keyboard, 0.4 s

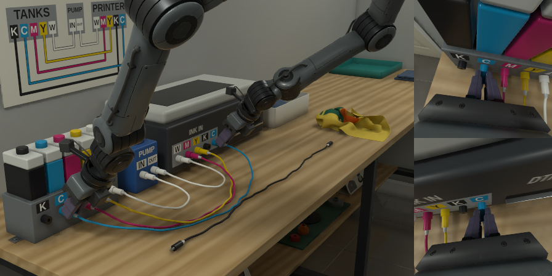R 47 509 1579, -53 77 37, 57 0 82, 12. L -297 509 1087, -53 77 36, 57 1 82, 12. Base. Camera 570, 0 30 95, 100 0 0

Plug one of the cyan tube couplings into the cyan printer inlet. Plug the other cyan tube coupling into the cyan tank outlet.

R> z30 L> w1 z30
